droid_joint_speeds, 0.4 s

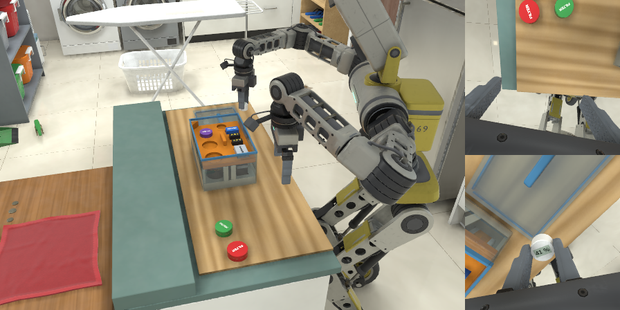R joints 100 47 -93 96 -82 94 67, 466 -220 138, 0 0 -100, -30 -96 0, 30. L joints 136 72 -106 116 -65 109 -125, 330 318 250, 0 0 -100, 16 -99 0, 110. Torso joints 312. Base. Camera 362 1186 871, 9 -82 -56, -100 -9 -2

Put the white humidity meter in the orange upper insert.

[0.10, -0.68, 0.07, -0.66, 0.10, 0.12, 1.21, 0.84, 0.00, 0.00, 0.00, 0.00, 0.00, 0.00, 0.00, 0.00, 0.002, 0.000, 0.000, 0.000]
